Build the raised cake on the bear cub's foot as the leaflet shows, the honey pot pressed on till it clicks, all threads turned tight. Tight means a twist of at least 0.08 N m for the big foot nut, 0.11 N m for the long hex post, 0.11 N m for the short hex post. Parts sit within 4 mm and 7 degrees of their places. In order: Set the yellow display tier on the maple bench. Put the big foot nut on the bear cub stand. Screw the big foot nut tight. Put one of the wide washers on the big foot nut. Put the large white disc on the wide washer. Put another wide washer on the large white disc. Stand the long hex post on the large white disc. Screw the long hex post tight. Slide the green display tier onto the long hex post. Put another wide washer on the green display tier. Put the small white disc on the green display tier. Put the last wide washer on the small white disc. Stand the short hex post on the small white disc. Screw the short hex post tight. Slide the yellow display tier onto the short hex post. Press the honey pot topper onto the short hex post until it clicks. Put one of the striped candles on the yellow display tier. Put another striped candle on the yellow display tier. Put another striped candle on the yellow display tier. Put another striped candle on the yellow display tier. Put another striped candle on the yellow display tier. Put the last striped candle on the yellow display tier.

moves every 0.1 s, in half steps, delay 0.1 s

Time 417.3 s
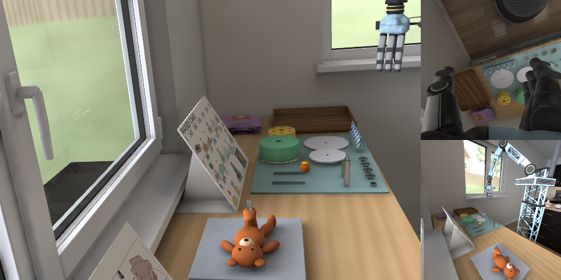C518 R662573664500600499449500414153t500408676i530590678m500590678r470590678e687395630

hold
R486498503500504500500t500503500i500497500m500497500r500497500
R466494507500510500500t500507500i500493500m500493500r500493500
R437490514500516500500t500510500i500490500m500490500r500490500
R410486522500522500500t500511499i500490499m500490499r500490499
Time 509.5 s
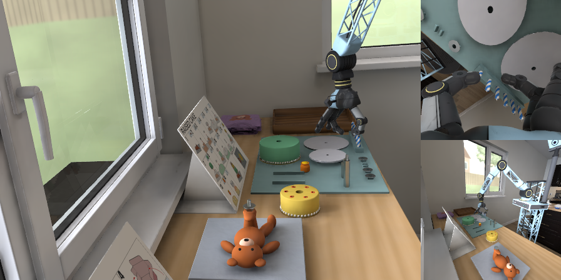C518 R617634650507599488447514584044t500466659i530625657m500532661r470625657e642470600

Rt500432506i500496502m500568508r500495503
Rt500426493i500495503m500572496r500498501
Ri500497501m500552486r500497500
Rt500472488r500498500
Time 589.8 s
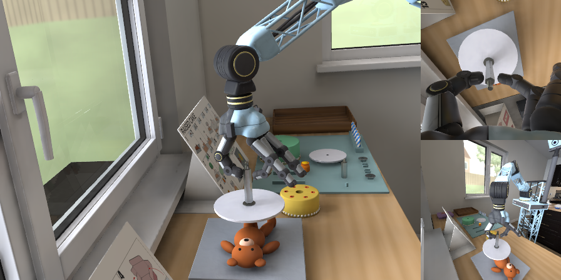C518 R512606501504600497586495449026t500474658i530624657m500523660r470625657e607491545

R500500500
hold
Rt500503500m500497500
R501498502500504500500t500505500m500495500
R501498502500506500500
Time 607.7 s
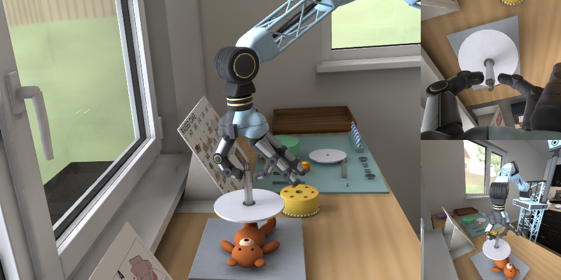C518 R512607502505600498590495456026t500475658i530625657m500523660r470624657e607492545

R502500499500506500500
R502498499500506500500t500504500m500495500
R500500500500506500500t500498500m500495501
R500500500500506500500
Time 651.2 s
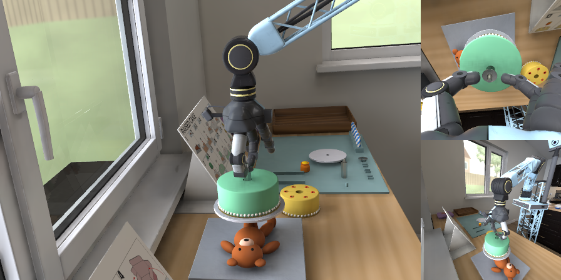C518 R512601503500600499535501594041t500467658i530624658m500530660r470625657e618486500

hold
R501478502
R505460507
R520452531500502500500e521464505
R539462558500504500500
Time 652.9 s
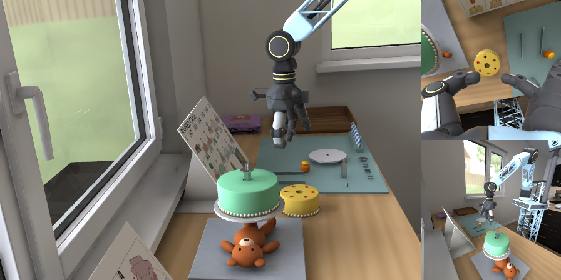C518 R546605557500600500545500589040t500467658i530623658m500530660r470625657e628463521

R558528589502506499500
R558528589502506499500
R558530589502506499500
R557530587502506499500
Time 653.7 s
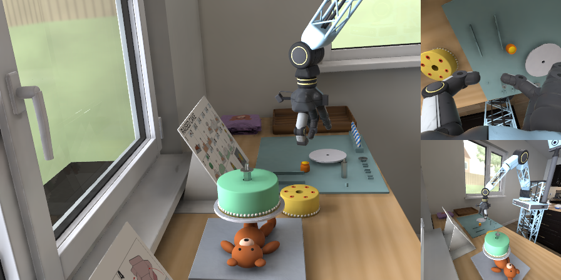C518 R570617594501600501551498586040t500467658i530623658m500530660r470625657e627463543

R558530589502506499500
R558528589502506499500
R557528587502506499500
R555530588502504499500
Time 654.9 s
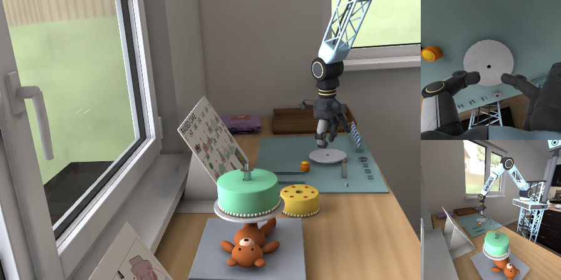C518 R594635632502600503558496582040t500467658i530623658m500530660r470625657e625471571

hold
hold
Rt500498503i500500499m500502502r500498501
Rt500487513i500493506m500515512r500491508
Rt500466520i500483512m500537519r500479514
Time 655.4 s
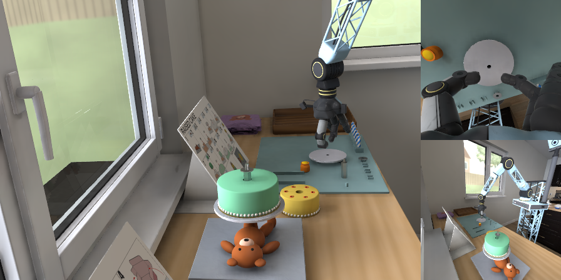C518 R594635632502600503558496582043t500466659i530622660m500532662r470623658e625471571

Rt500449516i500475515m500546516r500471518
Rt500454507m500539507r500474515
Rr500485506
Rt500486497i500493502m500511498
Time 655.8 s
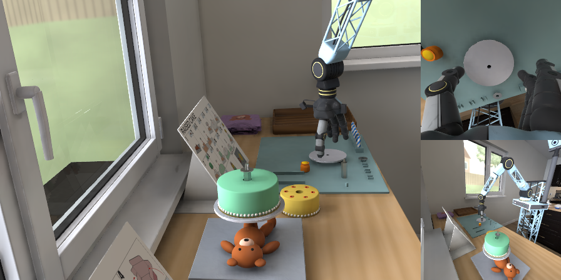C518 R594635632502600503558496582142t500416678i530596676m500581680r470594678e625471571

Rm500507498
hold
R500508500t500502500i500495501m500498500r500496500
R499524498t500501500i500498501m500499500r500499500
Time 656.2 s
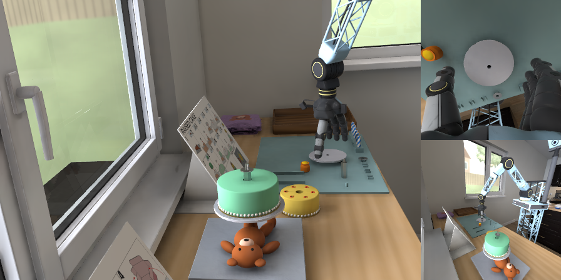C518 R594635632502600503558496582153t500408676i530591677m500589678r470591678e625472571

R499536498t500504502i500497501m500497501r500497501
R497540499t500502500i500497500m500499500r500498500
R500532500t500501500i500499500m500499500r500498500
R502522499t500503501i500499501m500498501r500498501
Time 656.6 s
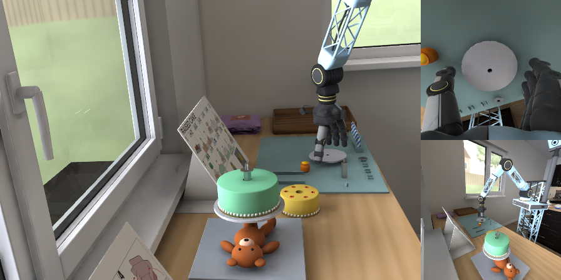C518 R593643631502600503558496582152t500411677i530586679m500586679r470587678e622477574

R500512500t500500499i500499500m500500499r500499500
Rt500501500i500499500m500500499r500499500
Rt500503501i500498500m500499500r500498500
Rt500504501i500498500m500498500r500498500
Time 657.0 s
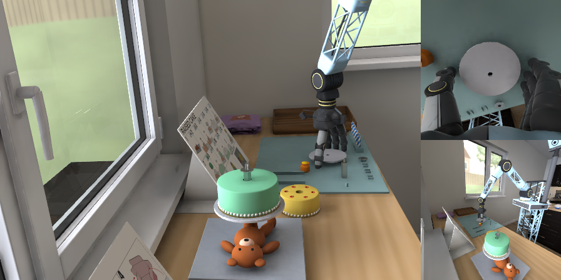C518 R593645631502600503557496582150t500412677i530586679m500585678r470585679e622477575

Rm500498501
Rt500506502i500497501m500497501r500497501
Rt500508502i500496501m500496501r500496501
Rt500509502
hold
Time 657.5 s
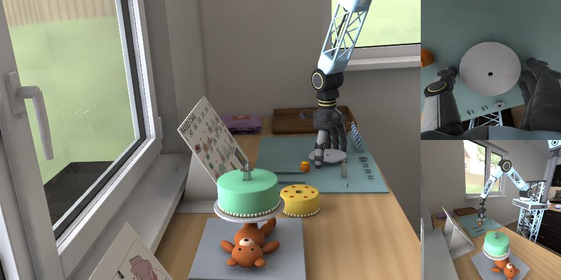C518 R593645631502600503558497582142t500416678i530581680m500581679r470580680e622477575

Ri500498500m500498500r500498500
Rt500506501i500498500m500498500r500498500
Rt500507501i500498500m500498500r500498500
Ri500498500m500498500r500498500
Rt500507501i500498500m500498500r500498500
Rt500507501i500498500m500498500r500498500
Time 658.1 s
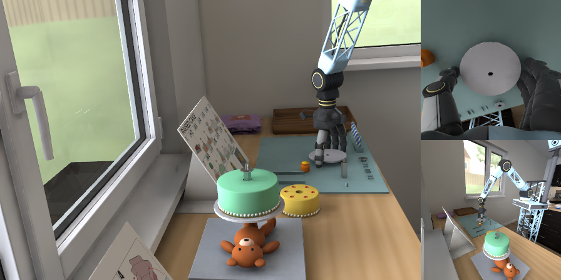C518 R593644631502600502558497582131t500422678i530576680m500576680r470575680e622477576

Ri500498500m500498500r500498500
Rt500507501i500498500m500498500r500498500
Rm500498500r500498500
Rt500507501i500498500m500498500r500498500
Rm500497500r500498500
Rt500507500i500498499
Rt500507500i500498499m500496500r500498499
Rt500508500i500498499m500495500
Rt500508501i500498500r500497500
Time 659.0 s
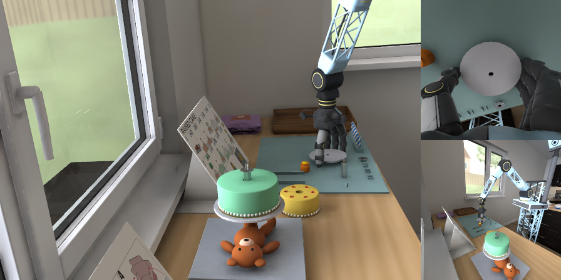C518 R593645631502600502558497582128t500424677i530571679m500575679r470571679e622477576

R502494499t500509501i500498500m500493501r500497500
R502480499i500497500m500492501
R494460490m500491501r500497500
R480440471t500508501i500497500m500490501
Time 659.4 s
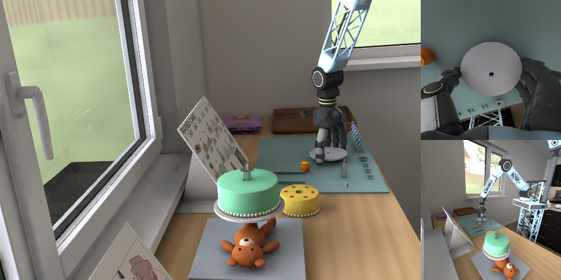C518 R593641631502600503558496582127t500425677i530570679m500575678r470569679e623475573

R465434447500502500500t500509501
R452442426500504500500
R445454414
R442458411499502498500
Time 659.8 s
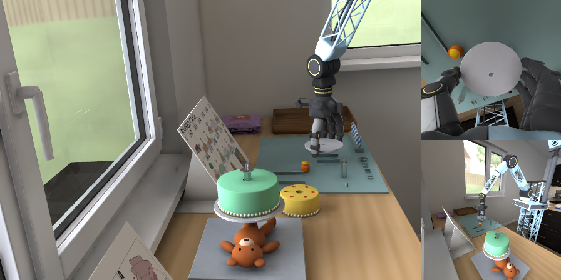C518 R584629617502600503559496580126t500425677i530570679m500575678r470569679e625467558

R442458411499504498500
R443458413e500490416
R442460411500502500500
R444460410500502500500
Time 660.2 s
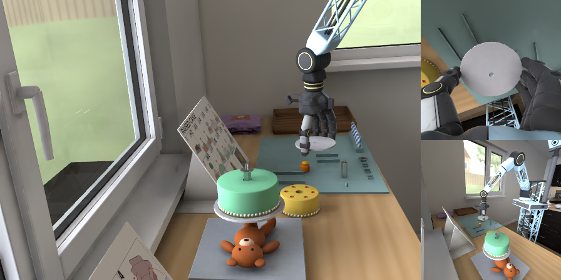C518 R573620599502600503561496579126t500425677i530570679m500575678r470569679e625465541

R444460410500504500500
R442460411
R442460411498502501500
R443460413498504501500
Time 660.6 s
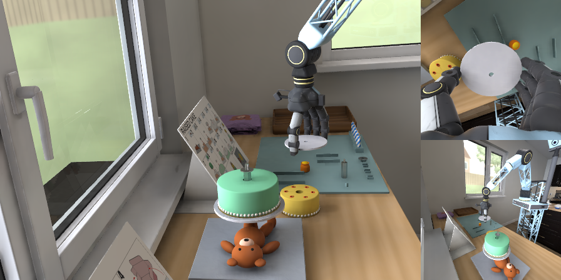C518 R561612580502600503563496578126t500425677i530570679m500575678r470569679e627463527

R444458410
R441460409500502500500
R442460411500502500500
R445460412500504500500
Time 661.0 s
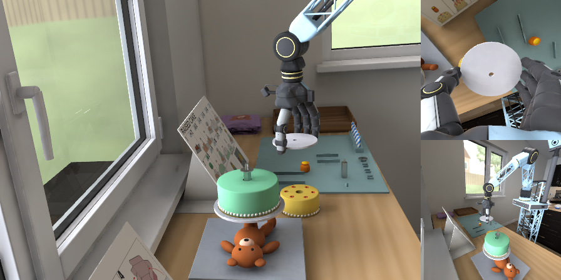C518 R549603561502600503565496576126t500425677i530570679m500575678r470569679e629464516

R445460412
R444460410498502501500
R442460411498502501500
R443460413498504501500e495522459
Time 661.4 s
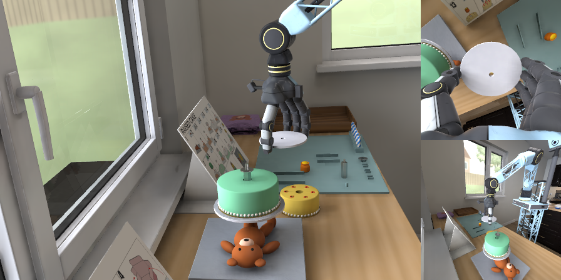C518 R537595543502600503567496575126t500425677i530570679m500575678r470569679e630466508

R442462411
R441468409500504500500
R441474409
R441480407498502501500
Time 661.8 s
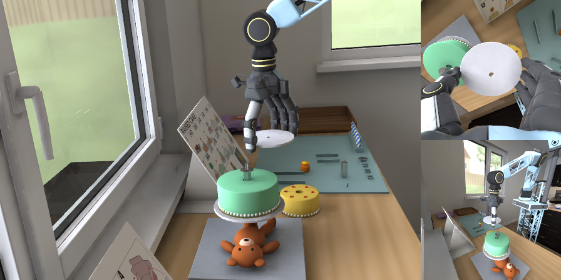C518 R525588524503600504569496573126t500425677i530570679m500575678r470569679e627472499

R440488405498502501500
R440496407498504501500
R451510423
R469526452i500498500m500489502
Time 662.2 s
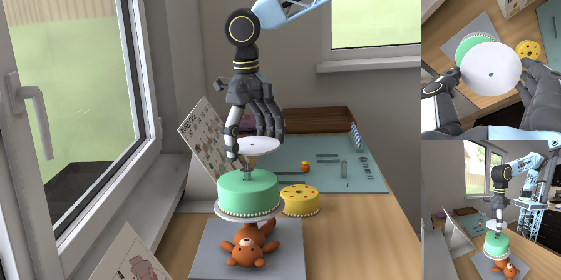C518 R514587505503600503570496571126t500425677i530570679m500575678r470569679e622483495

R486528480
R496516495
hold
hold
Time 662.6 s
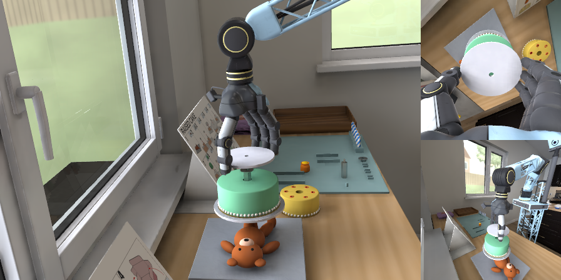C518 R512591502502600503570496571126t500425677i530570679m500575678r470569679e620486494

hold
hold
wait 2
R497508499499502503500
R497516497
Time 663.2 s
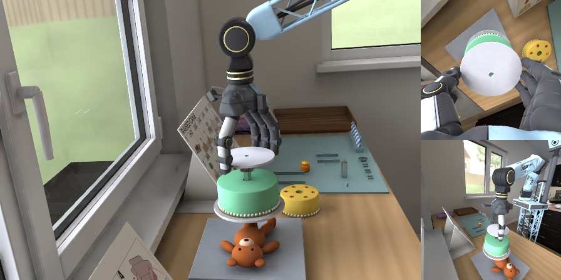C518 R512592502502600502570497571126t500425677i530570679m500575678r470569679e620486494

R499518498
R499514498
R500514500
R500516500
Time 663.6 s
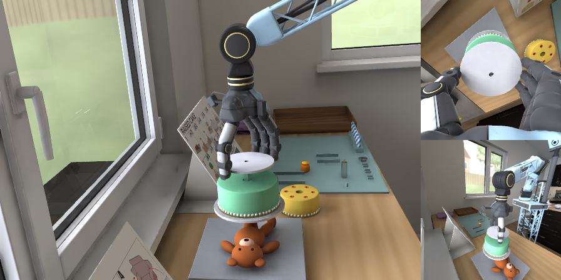C518 R511595502501600502571498571126t500425677i530570679m500575678r470569679e619487493

R501516502
R501512502
R501506502r500499500
R500502500
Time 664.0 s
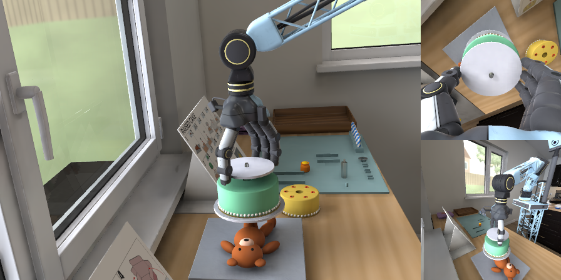C518 R511598502501600502571498571126t500425677i530570679m500575678r470569679e619489493

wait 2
Rt500507501i500499500m500491502
Rt500502500m500497500r500499500
Rt500499500i500501500m500501500r500501500
hold
Rt500499500i500501500m500501500r500502500
Ri500502500m500501500
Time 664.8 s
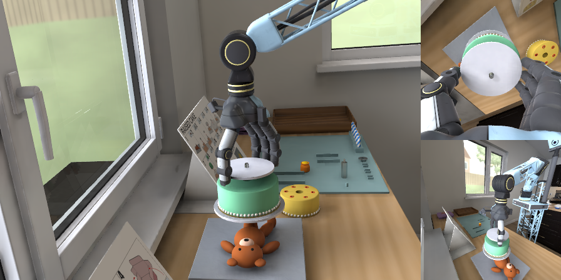C518 R511598502501600502571498571130t500424676i530571679m500577678r470570679e619489493

Rt500497500i500504500m500503500r500504500
Rt500493500i500508500m500506500r500508500
Rt500492500i500511500m500508501r500511500
Rt500493499m500505500r500509499
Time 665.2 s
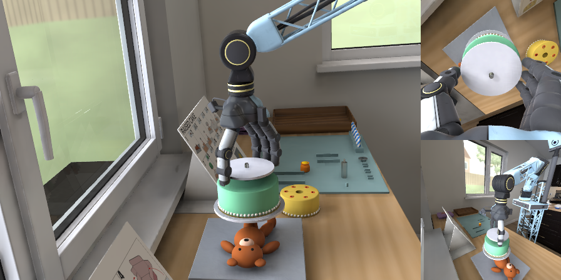C518 R511598502501600502571498571139t500419676i530576679m500581678r470576679e619489493

Rm500501500
hold
Rt500499500m500499500
hold
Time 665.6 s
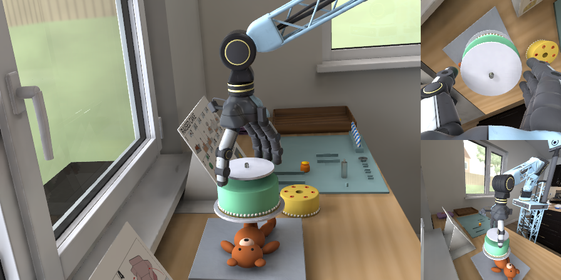C518 R511598502501600502571498571146t500415676i530583679m500584678r470583678e619489493

R500498500
R500490500
R501480502
R501474502
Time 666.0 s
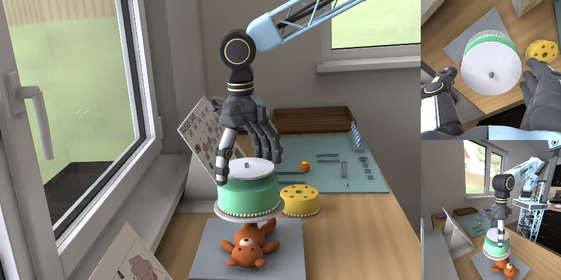C518 R511596502501600502571498571147t500414676i530583679m500584678r470583678e619488493

R500476500
R500486500
hold
hold
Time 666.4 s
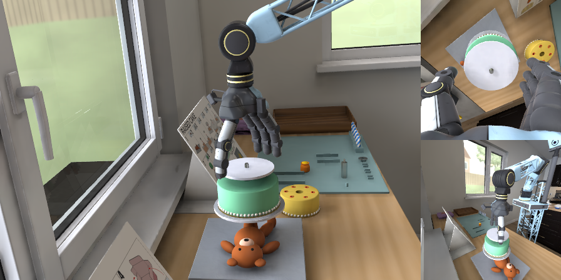C518 R511593502501600502571498571147t500414676i530583679m500584678r470583678e620486494

Ri500500499r500501500
Rt500499500i500507498m500501500r500507498
Rt500497500i500516494m500503500r500521493
Rt500495500i500530487m500505500r500527489
Rt500494500i500531484m500505500r500527486
Ri500525485m500504500r500518488
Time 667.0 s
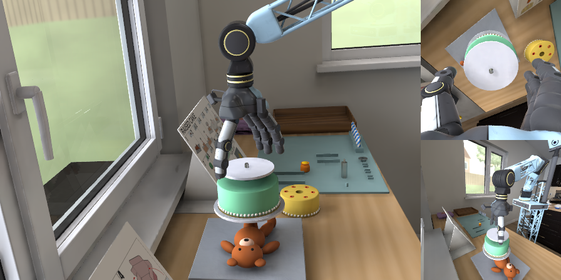C518 R511593502501600502571498571153t500410676i530605670m500588678r470606670e620486494

R502498499i500514489r500513490
Rr500509494
Ri500502498r500507495
R501496502t500502500m500498500
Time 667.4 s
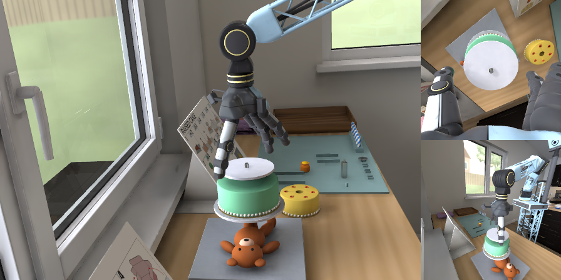C518 R511593502501600502571498571153t500407676i530621660m500591678r470623658e620486494

R507482508t500506500m500494500
R518466519500504500500t500509500m500491500
R541466544500510500500t500510500m500490500e530454501
R565480569500514500500t500510500m500490500
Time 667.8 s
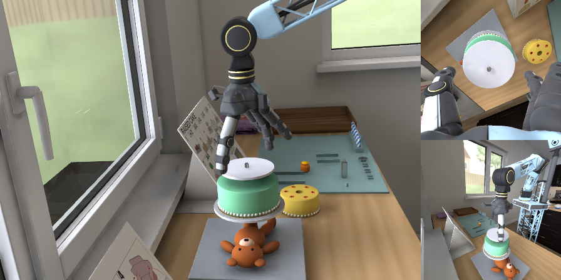C518 R514589505501600502572498569146t500414676i530622659m500583678r470625657e623481494

R577492582500516500500t500509500m500490500
R580496585500518500500t500508500m500489500
R580502585501518497500t500506500m500489500
R580508585501518497500t500506500m500489500
